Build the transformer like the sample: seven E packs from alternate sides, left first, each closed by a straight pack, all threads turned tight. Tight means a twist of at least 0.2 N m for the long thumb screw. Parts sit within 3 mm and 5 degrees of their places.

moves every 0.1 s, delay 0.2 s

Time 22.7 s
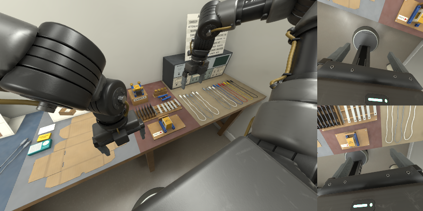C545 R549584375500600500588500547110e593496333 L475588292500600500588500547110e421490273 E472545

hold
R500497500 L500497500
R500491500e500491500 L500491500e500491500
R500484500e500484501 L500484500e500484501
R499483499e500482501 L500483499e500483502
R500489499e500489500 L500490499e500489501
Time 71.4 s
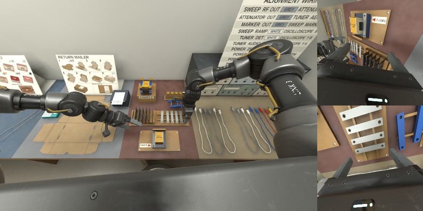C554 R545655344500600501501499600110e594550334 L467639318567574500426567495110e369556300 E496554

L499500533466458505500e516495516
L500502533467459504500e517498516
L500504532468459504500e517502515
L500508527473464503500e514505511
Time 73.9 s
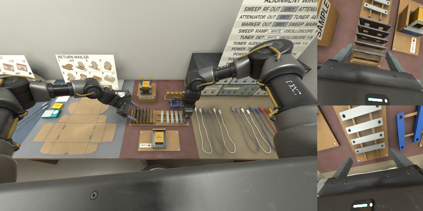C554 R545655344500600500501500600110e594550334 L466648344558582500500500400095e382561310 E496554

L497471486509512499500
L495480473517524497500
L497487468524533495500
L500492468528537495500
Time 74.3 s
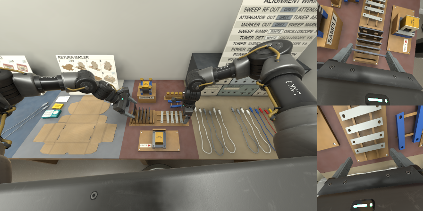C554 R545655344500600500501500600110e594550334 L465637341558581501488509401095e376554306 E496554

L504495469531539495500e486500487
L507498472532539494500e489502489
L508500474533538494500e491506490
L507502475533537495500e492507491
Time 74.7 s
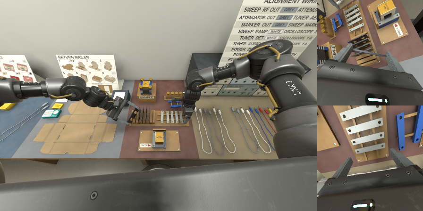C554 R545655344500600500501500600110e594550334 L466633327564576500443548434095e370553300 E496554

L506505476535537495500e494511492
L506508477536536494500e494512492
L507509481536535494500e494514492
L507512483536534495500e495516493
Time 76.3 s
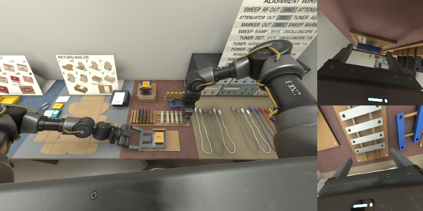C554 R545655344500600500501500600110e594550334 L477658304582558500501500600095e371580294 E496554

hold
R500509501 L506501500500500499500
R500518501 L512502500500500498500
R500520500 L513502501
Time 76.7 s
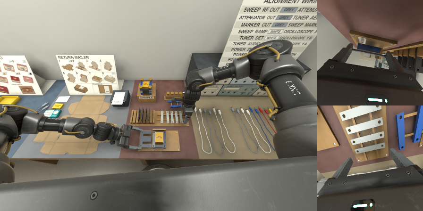C554 R545657344500600501501499600110e594551334 L478658304582557500501500600095e371581294 E496554

R500515501500500500474e495509501 L510501502
R500508500 L509501501
L510500500e509502508
L513500500
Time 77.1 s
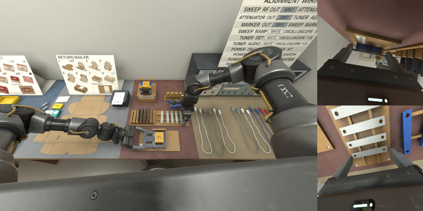C554 R545663344500600500501500600099e592555334 L483659304583556499501500600095e374583296 E496554

L516499500
L516500500
R500498500 L514500499
R499490498 L509500499
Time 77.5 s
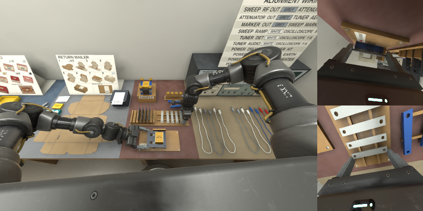C554 R545663344500600500501500600095e592555334 L489659304583556500501500600095e379585300 E496554

R497483495 L504501500500500500510
R489483479 L500501500500500500508
R481488462
R475492452e477500505
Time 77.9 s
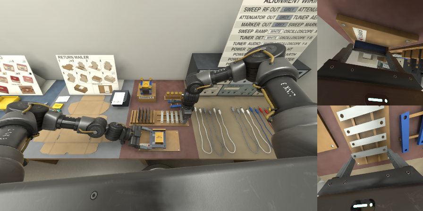C554 R543658340500600500501500600095e592552335 L492659304583556499501500600099e381586301 E496554

R473495448e470501507 L498500500
R472496448e461504506 L491499500
R473497450e458508505 L484499500
R474499457e457509503 L487498500
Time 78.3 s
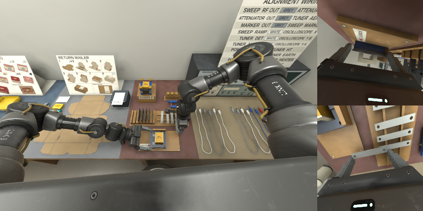C554 R532656319500600501501499600095e580553337 L490660304583556499501500600103e380586300 E496554

R476503466e459509501 L495500499500500500475
R481504478
R486505487
R492503494
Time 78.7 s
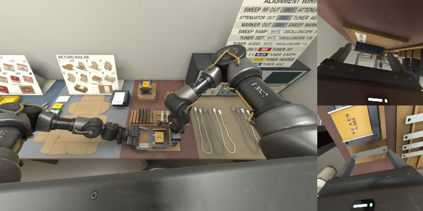C554 R522656305500600501501499600095e563556338 L487659304583556500501500600091e378584299 E496554

L501500500
L503500500
R500500500 L506500500
L508500500
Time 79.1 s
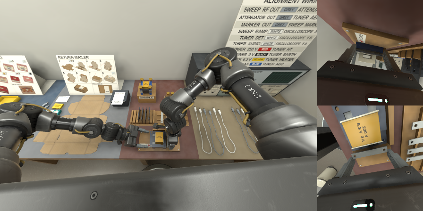C554 R520657303500600500501500600095e560558337 L487659304583556499501500600078e378584299 E496554

L509499500
L508499500
L507500500
L504500500
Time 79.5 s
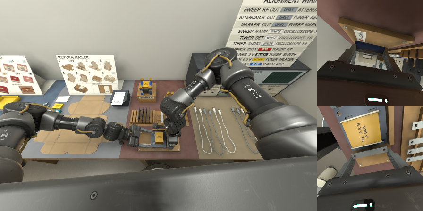C554 R520657303500600500501500600095e560558337 L491659304583556499501500600078e380586300 E496554

L503500500
hold
hold
L498500500
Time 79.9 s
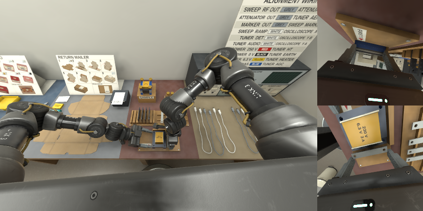C554 R520657303500600500501500600095e560558337 L492659304583556499501500600078e381586301 E496554

L496500500
hold
hold
hold
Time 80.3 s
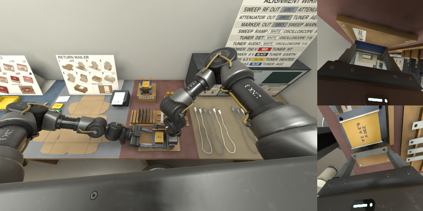C554 R520657303500600500501500600095e560558337 L491659304583556499501500600078e380586301 E496554

R494501500 L492492500496497503500
R489503501 L482484500490492506532
R490503501 L472477502480483510500e483464501
R494502501 L467473503470475513500
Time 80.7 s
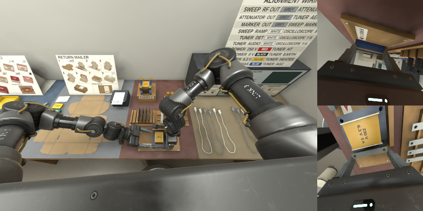C554 R517657303500600500501500600095e558558337 L487656304580560500495507600078e377582300 E496554

R498501501 L469473505464468513500
R500502501500501500510 L473478506463464512500
R500501501500501500508 L477483508463460511500
R500500500500500500500 L480486508465459511500e502470507
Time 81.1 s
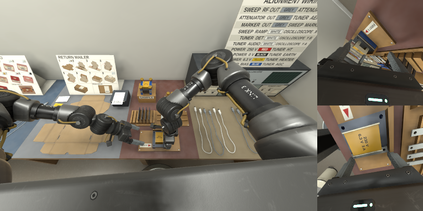C554 R516658304500600500502500600096e557559337 L474645306568573500451545574110e371565300 E496554

L483490509467458511500e506472510
R502500500 L486492509468457511500e510473512
R505502500 L488494509470455511500
R509504500500499500500 L489496510473454512500
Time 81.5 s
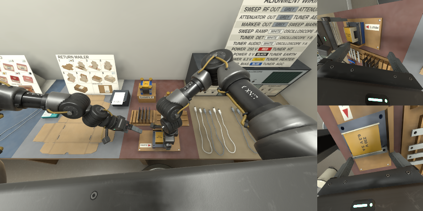C554 R516658304500600500502500600103e557559337 L467640310555583500417555505110e373553304 E496554

R507505500 L490498510475453512500
R503504500500500500460 L491498511477452512500e521479516
R500502500500500500460 L491499511479452512500e523480516
R500500500500500500460 L492500510482453512500e526484516
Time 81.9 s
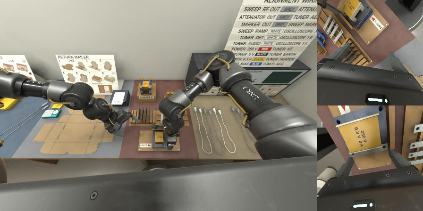C554 R519660304500600500501500600103e560561337 L462639314540592500432530433110e380545309 E496554

R500500500500500500465 L493500509486456511500
L495500508490464509500
L496501505493473507500
R499500500 L497500503495482505500
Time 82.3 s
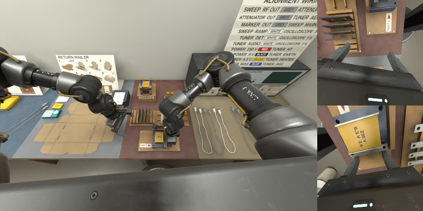C554 R519660304500600500501500600061e560561337 L459639318525597501483505402110e389540315 E496554

R495500500
R492499499
R493499499 L500500500500500500500
R496500500
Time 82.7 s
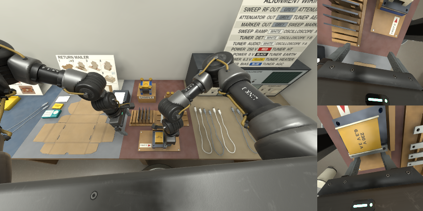C554 R517660304500600500501500600060e558561337 L459639319521598500499500400110e392539316 E496554

hold
hold
R502500500
R503500500
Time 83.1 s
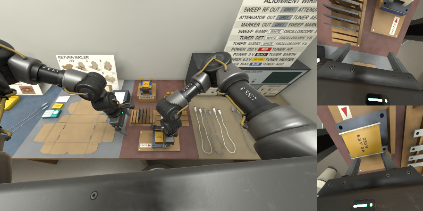C554 R516660304500600500501500600060e557561337 L459639319520598500499500400110e392539316 E496554

R503500500
hold
hold
hold
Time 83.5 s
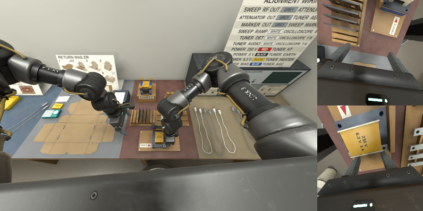C554 R517660304500600500501500600060e558561337 L459639319521598500499500400110e392539316 E496554

R502491500500500501500
R503481502500500503540
R499470511500500507540e525475503
R491465521500500512540e537471502
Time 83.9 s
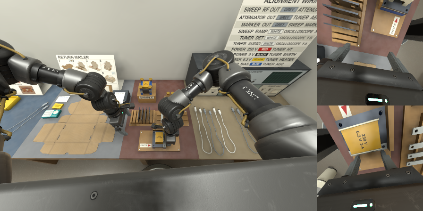C554 R518656304498600500501500600065e561558337 L459639319521598500499500400110e392539316 E496554

R478472532500500515531
R467482540500500517500
R462488544500500518500
R461489545500500518500
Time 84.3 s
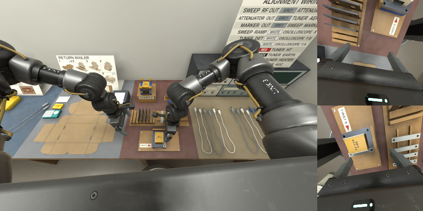C554 R509645317478598500501500600110e575551338 L459640319521598500499500400110e392539317 E496554

R461489544500500518500e515512497
R463491542501500517500e509513498
R468498536501500515500e505518498
R475505528500500512500e502522498
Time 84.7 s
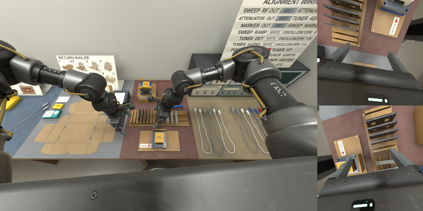C554 R493641335454589500501500600110e582556337 L459640319521598500499500400110e392540316 E496554

R484508518500500509500e501518498
R490510509
R496506503500501502500
L500500499
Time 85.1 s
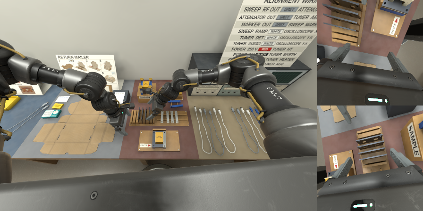C554 R486643344443582500500500600110e582562336 L459639319521598500499500400110e392539316 E496554

R500501500
hold
R500502500
R500509499
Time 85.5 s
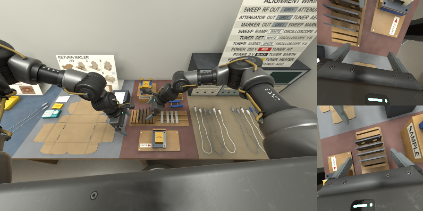C554 R485644344443582501501500600110e582563336 L459639319521598500499500400110e392539316 E496554

R500517499
R500518500
R500514500500500500474
R500508500
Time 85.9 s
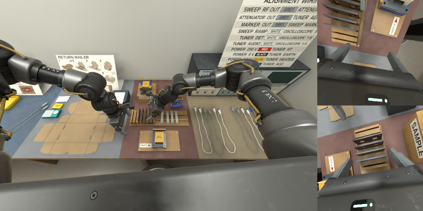C554 R485649344443582500501500600110e582567335 L459639319521598500499500400110e392539316 E496554

hold
hold
hold
hold
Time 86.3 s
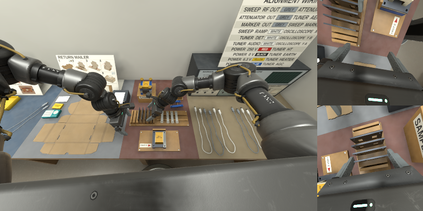C554 R485651344443582501501500600096e581569335 L459639319521598500499500400110e392539316 E496554

R500499499
R500491499
R500481500
R501471501e504478503
R502466499502498501500e506473503
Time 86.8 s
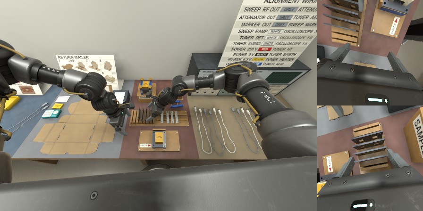C554 R485648344443582501501500600095e582567335 L459639319521598500499500400110e392539316 E496554

R513470492509488502500e520477499
R527478486517476503500e535483494
R541487484524467504500e548489488
R548492483528462505500e553492483
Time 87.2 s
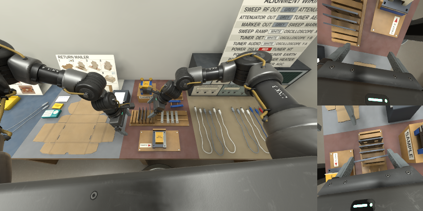C554 R491636341441581501484487598095e591557335 L459639319521598500499500400110e392539316 E496554

R552496484531461506500e557495477
R553499485532461506500
R552501486533462505500
R550502486534462505500 L501500500
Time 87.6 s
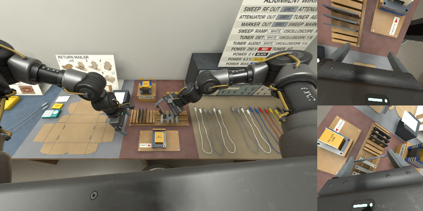C554 R512633334434575501440447560095e614555325 L459639319521598500499500400110e392539316 E496554

R543504483535462505500 L508500504500500501500
R534506480535464505500e536505468 L517501509500500502500
R524510476537465505500e527508473 L529502516500501504500
R516513474537465506500e520513477 L539503522500501505500e556496521
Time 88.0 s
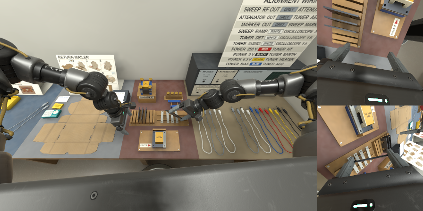C554 R530635327429570500430429490095e633557311 L462639321519598500499500400110e396539319 E496554

R508516472537466506500e514516482 L546504526501501506500
R502518470538467506500e508520486 L548503527501502506500
R498520468539468505500e508526484 L549503527501502506500
R495521469539470505500e507530483 L548504527500501506500
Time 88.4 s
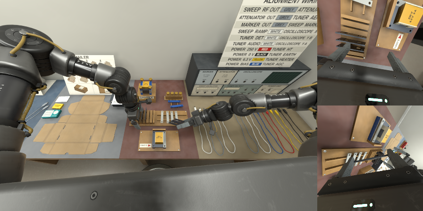C554 R534642315423564500457449426095e639563303 L480641331511599500497500400110e421538326 E496554

R493524475533475505500e500529490 L546509525500501506500
R491526482526481504500e493526498 L542516522501502505500
R490522490517488503500 L530523517501501504500
R492516495510493501500 L517527511
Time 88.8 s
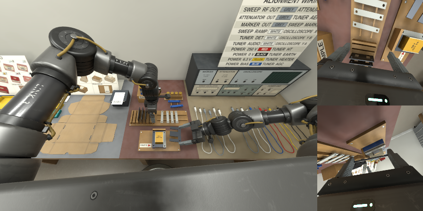C554 R531652305419558500493490401095e639575299 L500645342502600500494500400110e448542328 E496554

R495509497505497500500 L508523506501501501500
R497503499502499500500 L503516503e508517500
L501508501e501511500
R500500500
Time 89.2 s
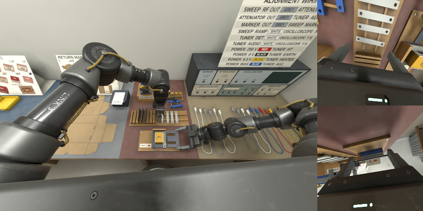C554 R530657303418558501499500400095e637580299 L506654345500600500493500400110e458551326 E496554

hold
hold
hold
hold
R494500499 L500510500
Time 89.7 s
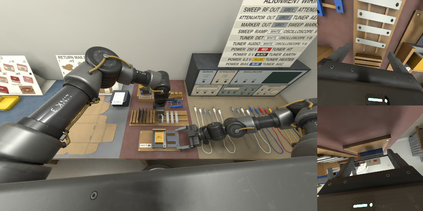C554 R529657303418558501499500400095e637580299 L506655345500600500493500400110e457552326 E496554

R489502499 L500519500
R488502501499500501500 L500520500e502521499
R490501503 L499515500500499500474e499519499
R490500502 L499508500e498510499
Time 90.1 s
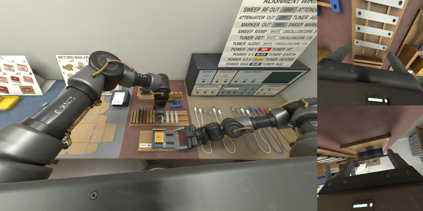C554 R526658303418557500499500400095e635582301 L506661345500600500493500400110e458557326 E496554

R489500500 Le500503500
R486500500
R484500500
R484500500 L500500500
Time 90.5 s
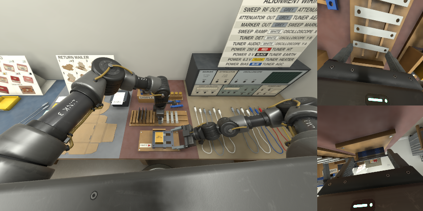C554 R521658304418557500499499400095e631584304 L506663345500600500494500400095e458560326 E496554

R486500500 L500499500
R491500500 L500491499
R496500500500500500510 L500480498
R499501499500500500508 L497466493
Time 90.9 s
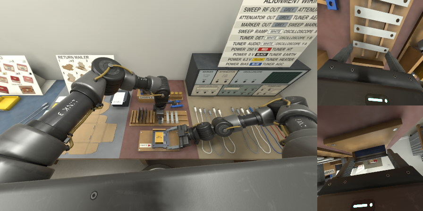C554 R515658304418557500499499400095e627586307 L506662345500600500494500400095e458559326 E496554

L493457485
R500500499 L486466470500499500500
R501499500 L480482455499498500500e472484504
R508499500 L475494447499498500500
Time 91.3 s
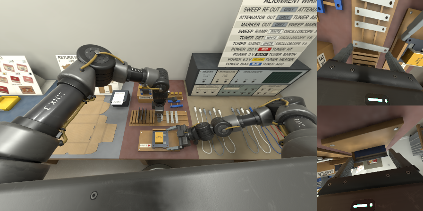C554 R515658304418557500499499400103e626587307 L503647338500600501495501400095e450548327 E496554

R515499500501500499500 L473499446499498500500
R512499500 L473503447
R505499500500500500475 L473505450499498501500
L480513460
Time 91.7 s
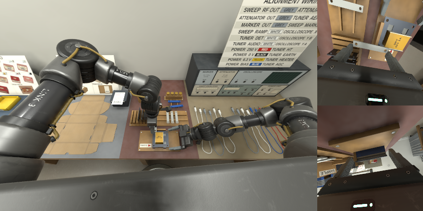C554 R519658304418558501499500400103e630585305 L492646317500600501497501400095e440548328 E496554

L490521473e504517500
L498522484e506517500
R500500500 L502517493
R494500500 L502510498
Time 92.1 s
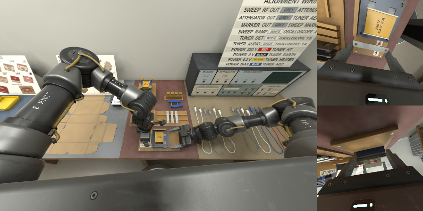C554 R520658304418557501499500400078e630585305 L487653304500600500499500400095e440554328 E496554

R487500499
R488500500
R492500500 L500500500
R496500500
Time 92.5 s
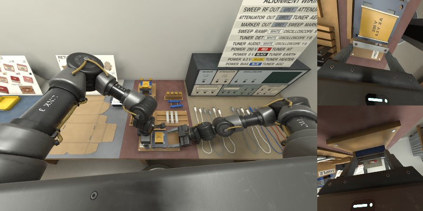C554 R516658304418557500499500400078e628586306 L487656303499600500499500400095e441557328 E496554

R497500499e496500504
Re497499503
hold
R502499500
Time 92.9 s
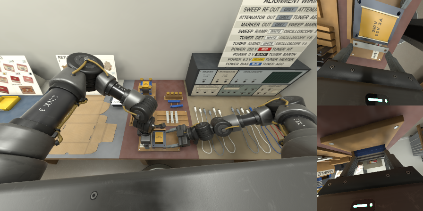C554 R515658304418557501499500400078e626586308 L487656303499600500499500400095e440557328 E496554

R504500500
R503500500
hold
hold
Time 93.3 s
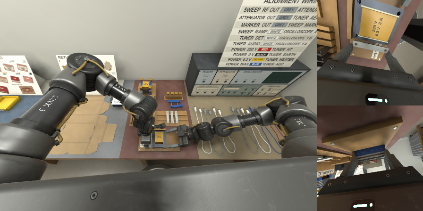C554 R516658304418557501499500400078e627586307 L487656303499600500499500400095e441557328 E496554

R508493500496503498500 L505501501500499500500
R518485500490508494532 L510502501
R528477504480517490500 L510502501
R534473507470526486500e516455503 L506502500
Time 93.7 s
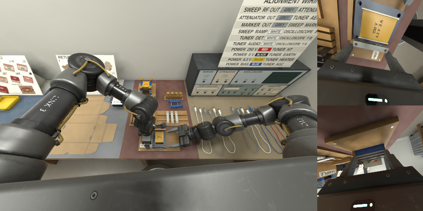C554 R520655304420561501494493400078e630582306 L489656304499600500500500400095e443558328 E496554

R533475511465533485500e509453507 L502502501
R527480514464538485500e502456511 L500502501500500499510
R523485517465541485500 L499501500500500499508
R520488518467542485500
